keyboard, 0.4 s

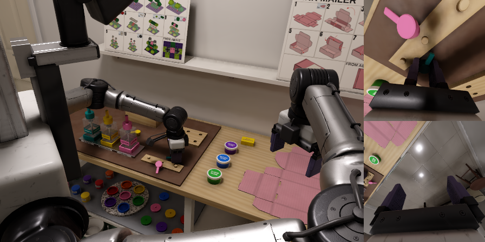R 261 401 528, 0 100 0, 50 0 -87, 94. L -18 696 908, 0 100 0, -18 0 98, 25. Base. Camera 728, 0 51 86, 100 -1 0

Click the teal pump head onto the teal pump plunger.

L> a5 r32 w1 q1 x25
